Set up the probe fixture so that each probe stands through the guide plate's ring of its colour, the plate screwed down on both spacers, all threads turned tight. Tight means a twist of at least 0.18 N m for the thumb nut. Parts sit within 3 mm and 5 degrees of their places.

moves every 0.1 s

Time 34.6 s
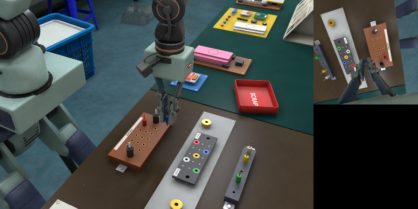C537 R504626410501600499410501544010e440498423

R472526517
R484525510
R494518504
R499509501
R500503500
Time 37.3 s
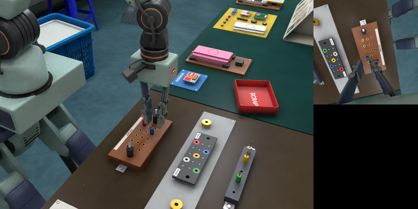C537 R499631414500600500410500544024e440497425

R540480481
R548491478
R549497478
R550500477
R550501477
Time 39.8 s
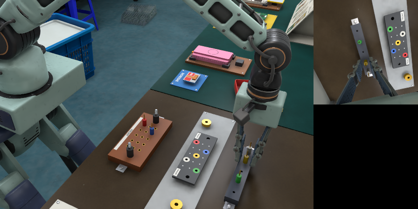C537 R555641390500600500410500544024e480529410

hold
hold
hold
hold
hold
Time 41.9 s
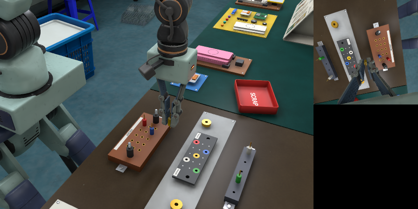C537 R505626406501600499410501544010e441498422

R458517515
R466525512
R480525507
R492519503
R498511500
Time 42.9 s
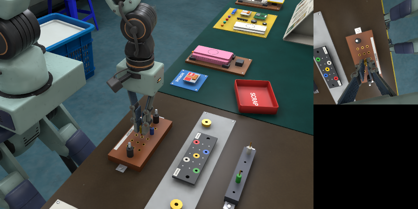C537 R490637411500600500410500544010e439497423

R500505500
R500507500
R500507500
R500507500
R500507500
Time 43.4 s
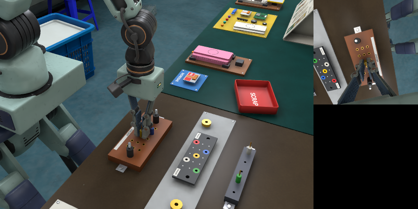C537 R490641411500600500410500544010e442498422

hold
hold
hold
R500500500500500500513
hold
hold
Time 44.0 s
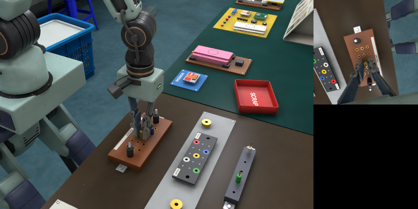C537 R490642411500600500410500544018e443499422

hold
hold
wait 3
R500493500
R501485500
R505474499
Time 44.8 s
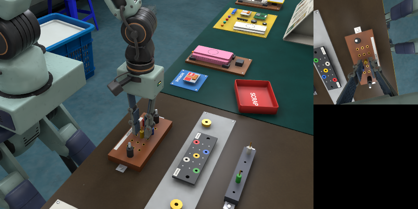C537 R490639411500600500410500544023e440498423

R511468497
R525471494
R539480492
R548489490
R550495489e535514493
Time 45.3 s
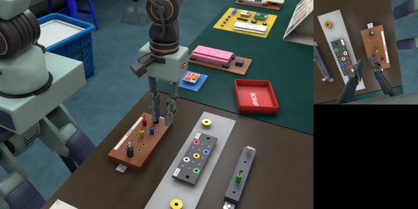C537 R506626408500600500410500544023e442498422

R550499489
R551501489
R550501488
R550501489
R551501489
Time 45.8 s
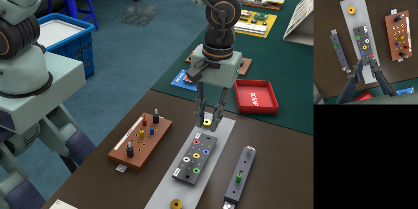C537 R533625402499600500410499544023e461509418

R551502489
R548504490
R543507491
R531510493
R516511496
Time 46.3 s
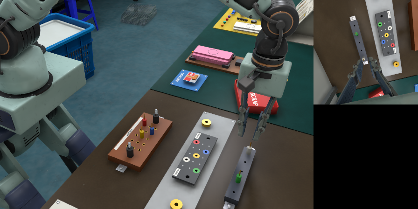C537 R557628397499600500410499544023e478525414

R506506499
hold
hold
hold
R500506500
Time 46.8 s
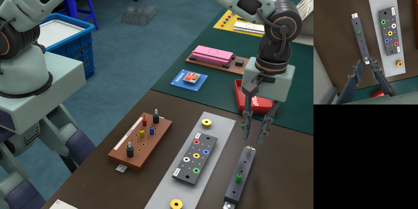C537 R558630397500600500410500544023e479527413

R499514500
R499521500
R499523500
R500520500
R500512500
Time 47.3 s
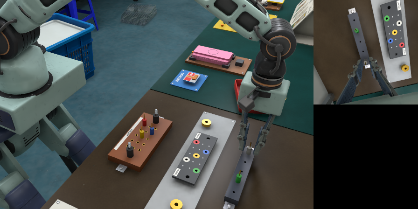C537 R558640397500600500410500544023e482530413

R500506500
hold
hold
R500499500500500500477
hold
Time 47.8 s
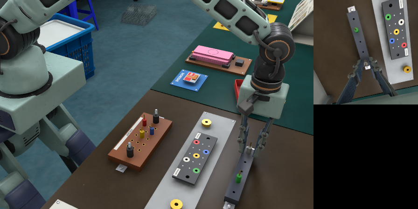C537 R558641397500600500410500544023e482531413

hold
hold
hold
hold
hold
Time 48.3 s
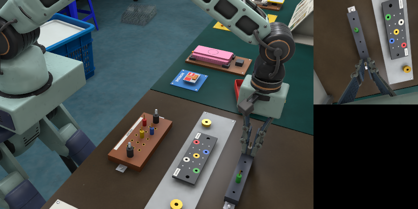C537 R558641397500600500410500544010e482531413

hold
R500494500
R499487500
R496478500
R492472501
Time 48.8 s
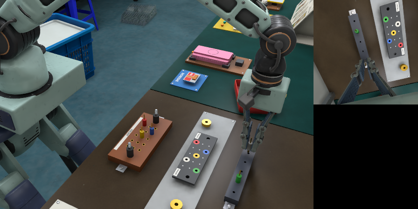C537 R558636397500600500410500544010e480528413

R479471503
R465474506
R454482507
R449491508
R448497508
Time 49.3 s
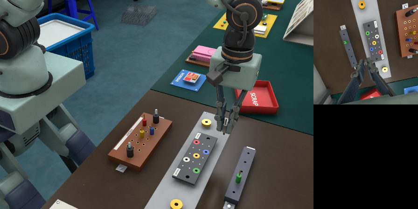C537 R538625400501600500410501544010e463511416

R448499508e467476511
R448500508
R448500509
R447500508
R448500508
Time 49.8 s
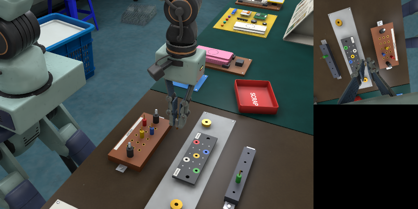C537 R510625404501600500410501544010e444499422

R449503508
R450508508
R458518507
R468526505
R481525503
